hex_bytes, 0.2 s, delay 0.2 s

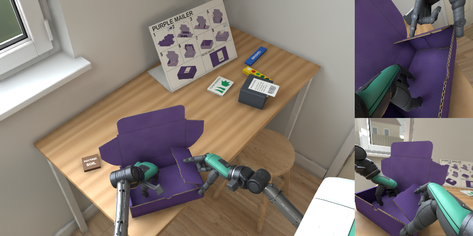R 56 926 615, -69 72 3, -40 -42 81, 71, tips 15 -15 122, 16 99 126, 6 44 75, -10 40 66, -22 39 60. L -87 997 612, 1 100 0, -42 1 -91, 31, tips 15 -15 124, 15 -79 125, 6 -43 74, -10 -40 66, -22 -39 60. Base. Camera 1014, 0 73 68, 100 0 0

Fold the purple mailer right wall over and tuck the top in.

7E480284C986743868524800800800800800800800800800800800800800800800800800800800800800B13800800800800800800800800800800800800800800800800800800
